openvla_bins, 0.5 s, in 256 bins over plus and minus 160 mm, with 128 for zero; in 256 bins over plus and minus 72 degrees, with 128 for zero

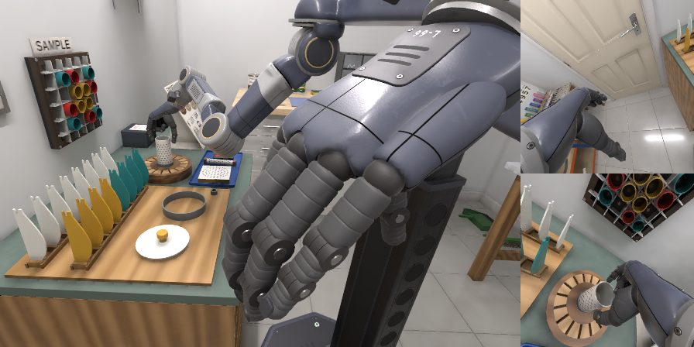R -343 -122 1001, -5 90 44, -99 -11 11, 42, tips 15 7 124, 15 85 125, 6 43 74, -10 40 65, -22 39 59. L 44 49 191, -5 89 45, 93 -12 34, 96, tips 15 12 123, 21 -106 124, 4 -106 125, -13 -107 122, -28 -104 102. Base. Camera 485, 5 -89 -44

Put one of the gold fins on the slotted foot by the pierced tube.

129 111 120 128 128 128 112 128 128 128 128 128 128 128 128 128 128 128 128 128 128 128 128 128 128 128 128 128 255 128 128 128 128 128 128 128 128 128 128 128 128 128 128 128 128 128 128
